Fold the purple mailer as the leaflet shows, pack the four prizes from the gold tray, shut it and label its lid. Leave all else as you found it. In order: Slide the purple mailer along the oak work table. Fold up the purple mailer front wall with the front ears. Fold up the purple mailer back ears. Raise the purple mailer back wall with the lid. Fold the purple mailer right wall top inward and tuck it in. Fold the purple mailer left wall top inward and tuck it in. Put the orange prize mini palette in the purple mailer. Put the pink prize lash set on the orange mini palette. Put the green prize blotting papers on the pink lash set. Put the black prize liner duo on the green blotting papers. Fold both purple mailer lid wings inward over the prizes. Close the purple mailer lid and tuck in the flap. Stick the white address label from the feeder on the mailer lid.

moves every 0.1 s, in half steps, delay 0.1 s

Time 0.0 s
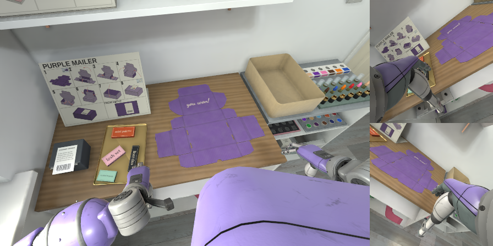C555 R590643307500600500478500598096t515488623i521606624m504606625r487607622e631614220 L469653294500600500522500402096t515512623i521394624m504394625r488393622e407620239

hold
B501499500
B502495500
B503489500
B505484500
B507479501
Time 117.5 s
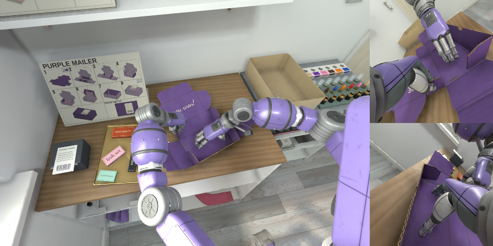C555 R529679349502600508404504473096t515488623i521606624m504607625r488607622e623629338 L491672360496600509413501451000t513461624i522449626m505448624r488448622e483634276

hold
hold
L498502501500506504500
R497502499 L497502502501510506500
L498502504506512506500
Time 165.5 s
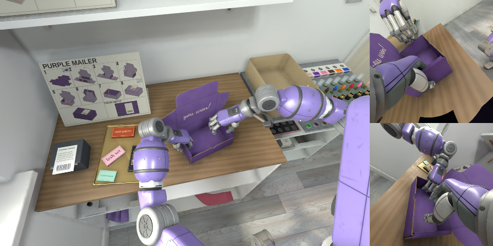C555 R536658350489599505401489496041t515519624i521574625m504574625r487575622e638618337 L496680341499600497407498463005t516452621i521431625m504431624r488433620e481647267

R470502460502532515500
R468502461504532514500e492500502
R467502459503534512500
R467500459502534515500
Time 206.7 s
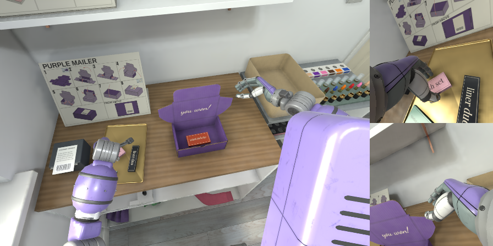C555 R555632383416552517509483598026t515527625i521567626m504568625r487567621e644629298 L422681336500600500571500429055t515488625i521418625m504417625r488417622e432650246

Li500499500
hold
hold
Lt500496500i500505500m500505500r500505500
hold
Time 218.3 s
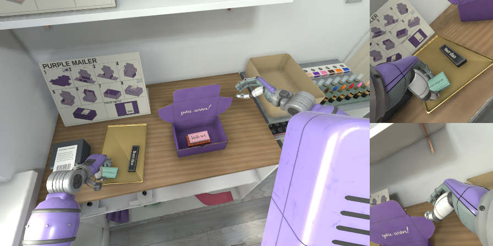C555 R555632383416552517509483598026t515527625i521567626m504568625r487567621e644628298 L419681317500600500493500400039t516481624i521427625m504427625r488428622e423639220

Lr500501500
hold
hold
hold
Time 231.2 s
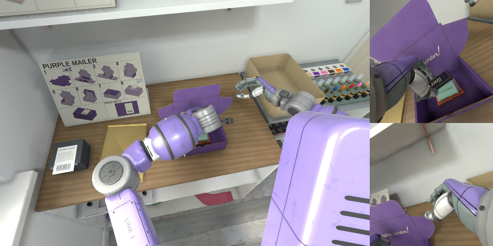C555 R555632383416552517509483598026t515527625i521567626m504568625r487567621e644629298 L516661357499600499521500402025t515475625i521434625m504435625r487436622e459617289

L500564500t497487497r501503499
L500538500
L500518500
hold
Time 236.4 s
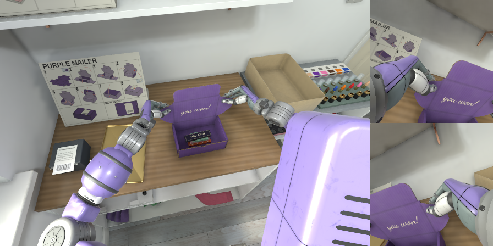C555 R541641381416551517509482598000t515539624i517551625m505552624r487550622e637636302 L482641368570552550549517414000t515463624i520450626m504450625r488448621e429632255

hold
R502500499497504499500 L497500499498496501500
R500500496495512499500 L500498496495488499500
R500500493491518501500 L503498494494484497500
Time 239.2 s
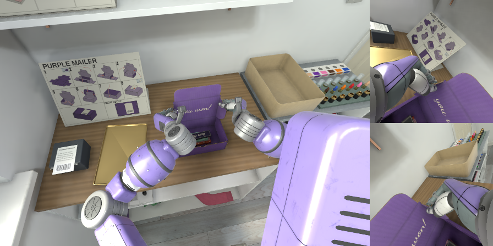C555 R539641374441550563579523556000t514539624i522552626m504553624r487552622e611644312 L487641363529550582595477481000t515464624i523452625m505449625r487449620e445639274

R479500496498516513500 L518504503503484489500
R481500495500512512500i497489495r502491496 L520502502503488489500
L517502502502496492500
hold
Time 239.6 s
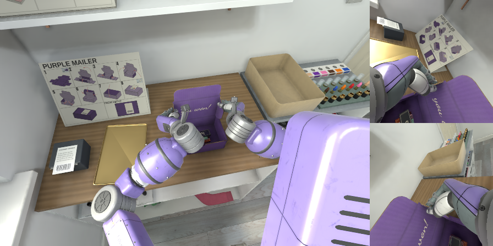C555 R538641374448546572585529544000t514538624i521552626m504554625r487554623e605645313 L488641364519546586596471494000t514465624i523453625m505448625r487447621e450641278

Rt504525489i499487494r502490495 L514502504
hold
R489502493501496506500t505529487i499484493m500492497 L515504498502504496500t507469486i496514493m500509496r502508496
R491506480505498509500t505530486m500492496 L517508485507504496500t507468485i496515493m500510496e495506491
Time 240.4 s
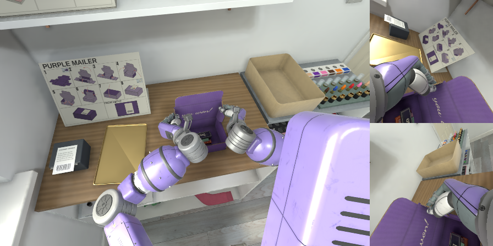C555 R539643368448539576585529543000t513539624i521551626m504555625r487556622e607650310 L489643357517539591595471494000t513464624i520452625m504447626r488446621e450647274

R493526467505496509500e496554470 L520524475508504493500e512552477
R494530469505496509500e497554467 L518528476506504494500e514554473
R493532472504496507500e498552464 L516532477506504494500e515552470
R493536472501496506500t508529487i498486494m500489495r502488494e498552462 L517534478507504496500t511468485i500512495m503514493r500507496e516552468
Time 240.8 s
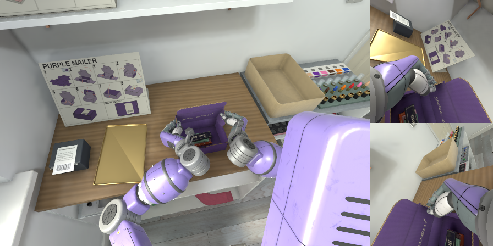C555 R540646362447531579584530545000t512539624i521551626m504556626r487557623e607661304 L491646351517531593595469493000t513464624i520452625m502446627r488446621e452657269

R492538475502494503500e499550459 L516536479505506497500e515550466
R494540478503492501500e504546459 L513538483503508501500i498513494m502514492e511546463
R496540481503492498500t508530486i501483492r501490495e505542458 L511536487503508505500i494516492r501508496e511540463
R495542484504494495500e506540455 L512538488501506506500e513538462
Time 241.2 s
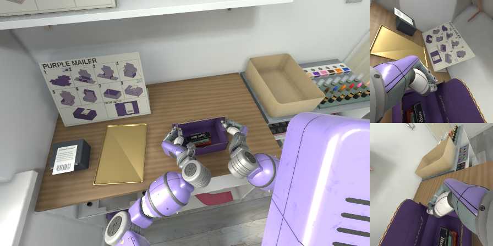C555 R541651357446526580584527547000t514538624i518552626m503556626r488555622e608670296 L492652346518526595596472490000t516464624i523451625m508447627r487445621e454667261

R495538487502494496500e506532462 L508534491500506504500t507469485i497515493m497514492e511532468
R493522495499494498500t506530486i499485494r500493496e503516482 L508522498
L506514503497504499500i499514494m498513493r501505497
hold
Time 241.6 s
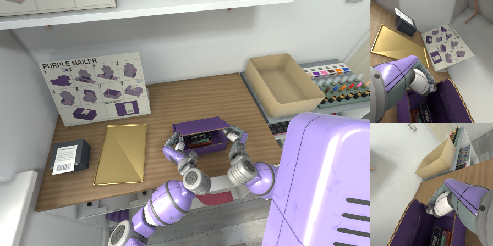C555 R541655355446525580584524549000t515538624i516552626m503555625r488553620e608674291 L492655345517524595596475489000t515464624i520451625m504447626r488448619e456671257

Ri503480491r501495498
Lt507468485i496516493m501512493r500501499
Lt505472488m500494500r500493500
Rt504530486i500483492m501490494r500496498 Lr501493501
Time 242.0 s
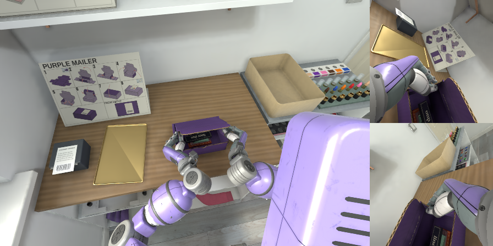C555 R541656355446526580584524548000t516538624i520552626m503554625r488552620e608674291 L492655345517525595596475489000t517464624i521451625m505447626r489447618e456671257

R494506501 Lm500494500r502491502
Rt503530486i499484493 Lt506475489i499518492m500494500r503490502
Rt501530486i497487495m501491495 Lm500494499r501491502
Ri495489496r501497499 Lm500492500r500491501
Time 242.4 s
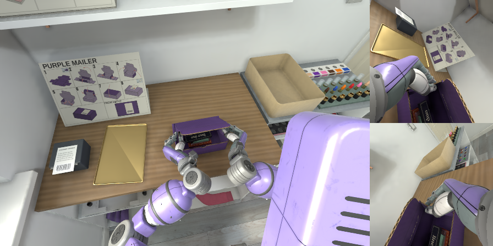C555 R541656355446526580584525548000t519538625i527551626m503554624r488552620e608674291 L492655345518525595596475489003t517462624i522450626m504438626r491435621e456671257

Rt499530486i493490496 Lm500491501r499491501
Ri495486494 Lt504475489m500490502r499491500
Ri496484493m502490495
hold
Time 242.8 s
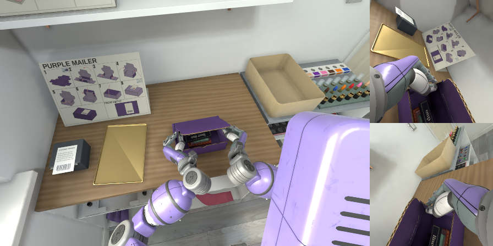C555 R541656355446526580584525548000t517539624i521553626m503555625r488552620e608674291 L492656345518525595596474489009t517462624i523450626m504427627r490425621e456671257

Ri499482492
Ri502479491m501490495
hold
Ri501479490m500506499r500507500
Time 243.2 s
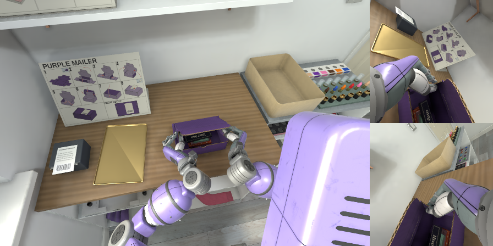C555 R541656355446526580584525548000t517538624i521553626m504554624r488552620e608674291 L492656345518525595596474489009t517462624i523450626m504426627r490424621e456671257

Rr501507501
Rm500506500r502508501
Rt500526488i498477489m501506499r503510502
Rm500507499r503510502
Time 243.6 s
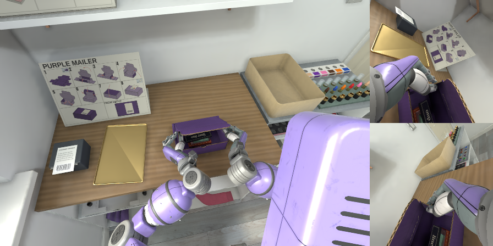C555 R541656355446526580584525548001t517542624i521555627m504560624r490561621e608674291 L492656345518525595596474489009t517462624i523450626m504426627r490424621e456671257

Rt501524488m500508500r501510501
Rm499510502r499509501
Rm500510502r498509500
hold
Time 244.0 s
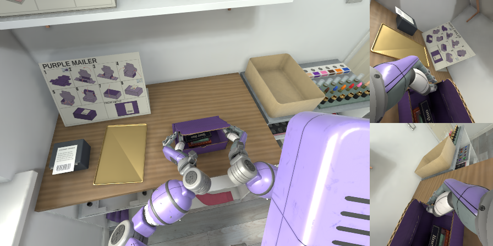C555 R541656355446526580584525549007t517542623i521555627m504573624r490575623e608674291 L492656345518525595596474489009t517462624i523450626m504426627r490424621e456671257

hold
hold
R495516496504496495500e502514480 L506518499500504507500e507514484
R498530492510496494500e505528460 L506532494504504511500e513530467
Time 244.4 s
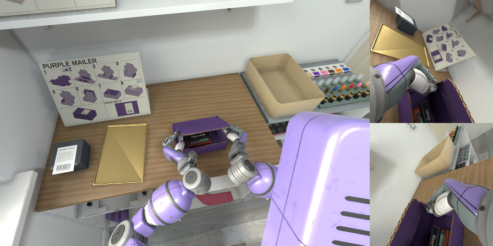C555 R541657355446526580584524549009t517542624i521555627m505576625r489578623e608675289 L492657344518525595596476488009t517462624i523450626m504426627r490424621e456672256

R498536492520498498500e509534448 L507540492515502510500e515538450
R496538493526498501500e512534442 L506540494524502509500e515538443
R495536496527498503500e511530440 L505538497526502508500e518534443
R496532498525496504500e506526446 L504536500522502506500e521530448
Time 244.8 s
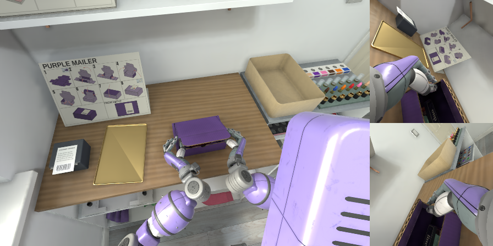C555 R541663353446511584584516552009t517541624i521554627m505576625r489578623e610682278 L493663343516511598598484486009t517462624i523450626m504426627r490424621e460680245

R495526499518496503500e504520459 L504528500516502504500e517522462
R495522499513498502500e501514469 L505524501512504505500e513516471
R495514499509498499500e500506484 L505516501506504503500
Re501502495
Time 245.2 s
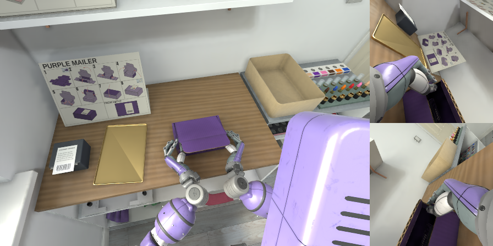C555 R542667353446500584584512554009t517542624i521554627m505576625r489578623e610685271 L493666342516500599598488484009t517462624i523450626m504426627r490424621e463683239

hold
hold
R497490499486498496500t501519492i498482493m500507500r499507499 L505492501487502498500t503481492i497514494m500493500r500493500e511504503
R498476497475498494500t500506498i499494498m500502500r500502500 L506480499475502496500t501493498i499505498m500498500r500498500e524508509
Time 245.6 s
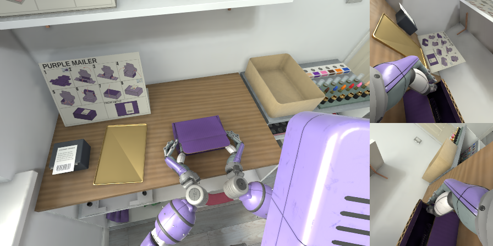C555 R542666353446503584584513553010t516541624i520555627m505577625r489579623e610685271 L493666342516503599598487484010t517462624i524450626m504425628r490422621e464684239

R497468499470498492500t501500500i501500500m500499500r500499500 L505470501470502497500t500501500i499499500m500501500r500501500e524504525
R495468503470496492500t502499500i503501500m500498500r501498500 L504468507470504497500t499501500m500502500r500502500e516494544
R495468507475496494500t501499500i501502500 L503466510473504497500t500502500i499499501e512488549
R496470509482496497500t500498499i500501499m500502500r500503500 L503470510480504498500t500502500i499499501m500497500r500498500e509488543
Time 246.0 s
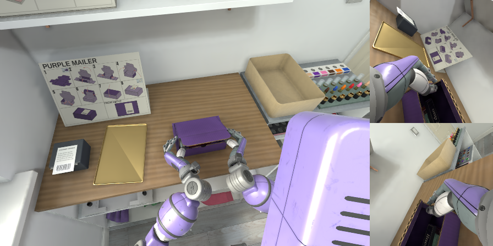C555 R541660353446523581584520551013t517540624i521558627m505578625r490580622e604684278 L493660343517522596597480487014t517464624i524447627m504424627r490422621e468683246

R497472511487498498500t500492500i500507500m500506500r500505500 L502474511487504498500t499506500i500495500m500495499r500494500e506488538
R497474511492498498500t499483501i500516499m500511501r499510500 L501476513490502499500t499512500i499485498m500492498r499489500e506488534
R497476511495498499500t499482501i500520498m500512501r499509499 L498478513493502500500t498512500i498478497m500495498r499490500
R499480510495500499500t499487500i500512498m500507500r498505499 L499480510496502500500i498483498m500499499r498495500
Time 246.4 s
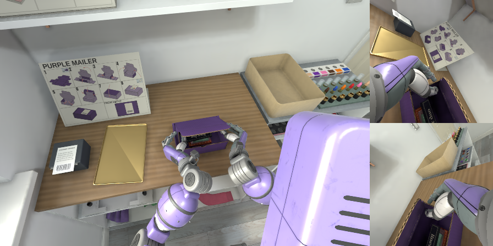C555 R541654355445529578583523551039t516526625i521572626m505588626r489589622e600681283 L493654345519530593597478487034t516474624i523433625m504417626r489412621e469681253

R499490505t499493500i500504500m499501500r499499499 L499488505497502499500i498493500m500503500r499500500
Ri500499500m499497500r499497500 Li499501501m500505500r499503500
Rm500496500r500496500 Lm500505500r500504500
Ri500499500m500495500r500495500 Li500502500m500505500r500505500
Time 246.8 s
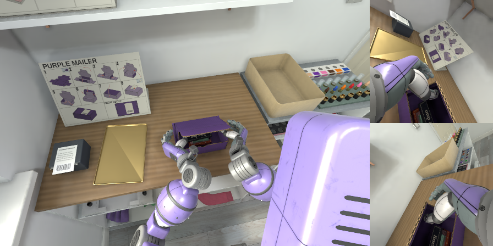C555 R541653356445531578584523550048t515519625i521576625m504588626r488587622e599681284 L493653346520531593596477486039t515478624i521427625m504422626r488414621e469680255

Rm500495500r500495500 Lm500505500r500505500
Rm500495500r500495500 Lm500505500r500505500
R500500500502498499500t500495500i500504500m500501500r500501500 Lr500504500
R505496485501490490500t500490500i500510500m500508500r500508500 L503500489500500507500r500504500
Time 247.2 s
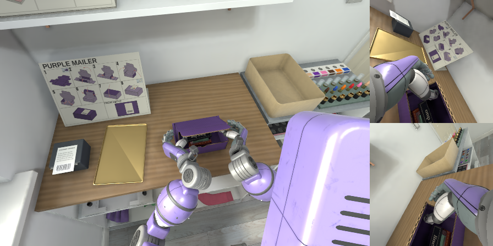C555 R541653356445531578583523550046t515518625i521575626m504583626r488582622e599681284 L493653346520531593596477486036t515478624i521428625m504427626r488419621e469680255

R515492466501482481500m500507500r500507500 L505498474500500516500r500504500
R523490464500476477500m500503500r500503500 L508496470501502522500r500505500
R529486474501474474500m500498500r500498500e568480505 L509496472501502525500r500505500
R533484490503474473500m500496500r500497500e576470511 L506494475501502525500r500504500
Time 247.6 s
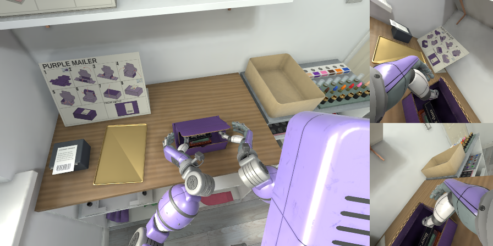C555 R545651349439540568577509564063t515509625i521585626m504589626r488588622e610678284 L494652340516533593599492486035t515478624i521428625m504428626r488425621e467680252

R539482503503474473500 L507494480500504523500
R542480508500472472500 L507494480500502523500e483492498
R542480513501472474500 L510492481501502525500e487492501
R539482515504472475500 L512492481501500525500e493494504
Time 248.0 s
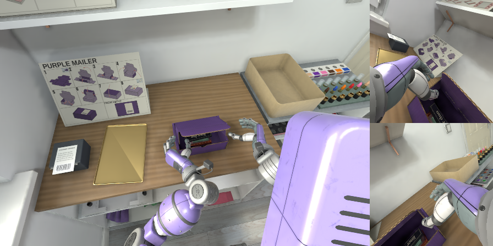C555 R553648350435552556562493578062t515509625i521585626m504586626r488586622e627669286 L496651335512536593598510484035t515478624i521428625m504428626r488427621e464679252

R531486517506472475500 L513492483500498523500e508504502
R520490518509470479500 L516490484500498523500e521512497
R511494519511470482500 L516492484498498524500e528518493
R506496522513468483500 L514492485498498524500e529518490
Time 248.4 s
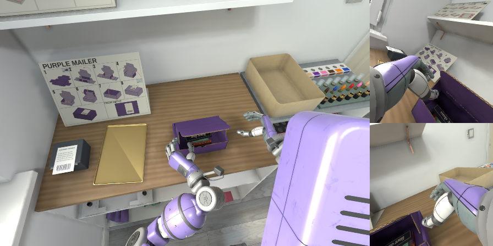C555 R558646353433559545542479589062t515509625i521585626m504586626r488586622e641659284 L499649332504538593595528485035t515478624i521428625m504428626r488427621e467681252

R504496523513468483500 L514492485499498526500e528518488
R503498521512468484500 L517492485501496525500e528516488
R503498521512468484500 L516492484500496523500e530516485
R503498521513468483500 L514492485498498524500e529516483
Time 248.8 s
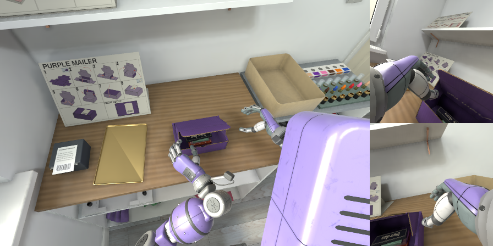C555 R558645357432564535519468593062t515509625i521585626m504586626r488586622e647652283 L501647329495538592589543487035t515478624i521428625m504428626r488427621e472683250

R502498520513468483500 L514492485498498524500e517510490
R503498521513468483500 L516492484501496525500
R503496521512468484500 L515492486501496525500
R503498521512468484500 L515492486498498524500e507504496
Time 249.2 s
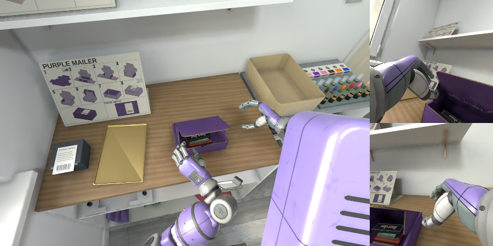C555 R559645362433570524488458590062t515509625i521585626m504586626r488586622e652640284 L504645325485537592579561488035t515478624i521428625m504428626r488427621e476686248

R503496521513468483500 L515492486498498524500e515510486
R503496521513470483500 L516492488500500523500e512508488
R501496522513468483500 L518492492500502523500
R496500521513468483500 L519494501498504524500
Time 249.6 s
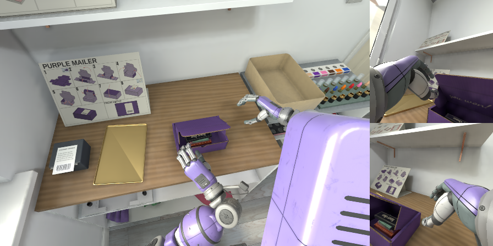C555 R560644366437576516463453580062t515509625i521585626m504586626r488586622e651635288 L508643322478535591566574488035t515478624i521428625m504428626r488427621e478687246

R491500521512468481500 L520494507498506524500
R480504521511468480500 L521492509500508523500
R471506522513470479500 L521492509500510523500
R464510521513472479500 L519494510500510523500
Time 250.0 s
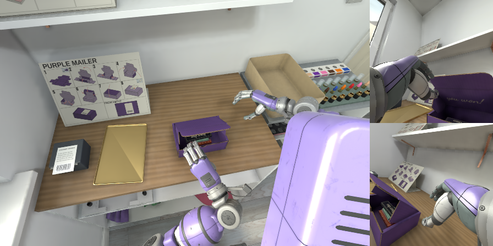C555 R556645371446584509439453564062t515509625i521585626m504586626r488586622e643637297 L512642324477532592551584484035t515478624i521428625m504428626r488427621e476686248

R462512522512472477500 L519494510500510523500e480488514
R461512525512472477500 L521492509499508522500e482486517
R461510525512472477500 L522492510497508523500
R462510522512472477500 L520494511498510524500
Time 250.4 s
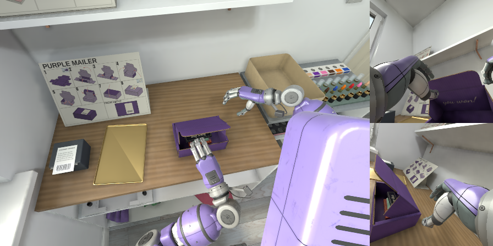C555 R548648376459591507420461545062t515509625i521585626m504586626r488586622e630636307 L517640326477529593535592480035t515478624i521428625m504428626r488427621e473683251

R462512522512472477500 L519494510500510523500
R462512522513472479500 L521492509499508522500
R462512522513470479500 L521492509499508522500
R463512524512472477500 L521492509500510523500
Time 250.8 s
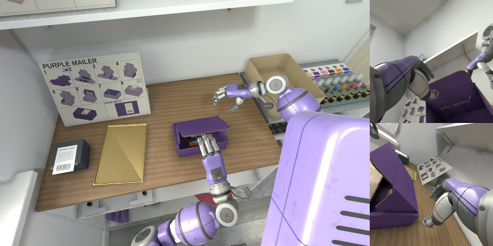C555 R540651380473596508407472522062t515509625i521585626m504586626r488586622e615632315 L522638328479526594517596477035t515478624i521428625m504428626r488427621e470681254

R460512523512472477500 L519494510500510523500
R458514520512472477500 L513496506499506514500
R456520516512472477500 L505498501
R446540503511474480500
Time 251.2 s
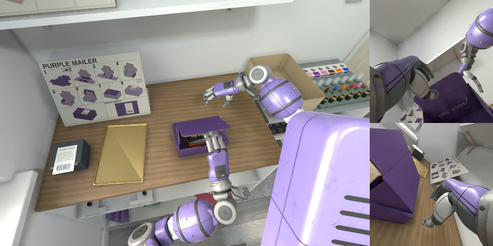C555 R532655385488599512401487500062t515509625i521585626m504586626r488586622e596624320 L524637330480524595505597476035t515478624i521428625m504428626r488427621e469679256

R435562487511476482500
R444574479508482486500
R465566479506490490500
R481546483
